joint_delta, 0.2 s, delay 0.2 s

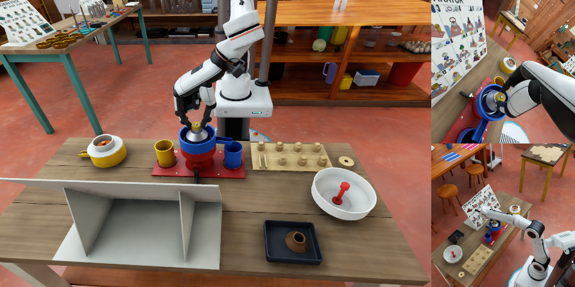R joints 0 11 96 -65 90 73, 594 -138 920, 1 0 -100, 2 -100 0, 12, tips 20 43 176, 22 89 178, 9 64 89, -15 61 79, -31 60 72. Torso joints 330. Camera 1171 -39 1328, -76 -5 -65, -5 100 -2

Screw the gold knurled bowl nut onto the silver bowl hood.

R503502492503505489488t500499500i500501500m500500500r500500500l501500500
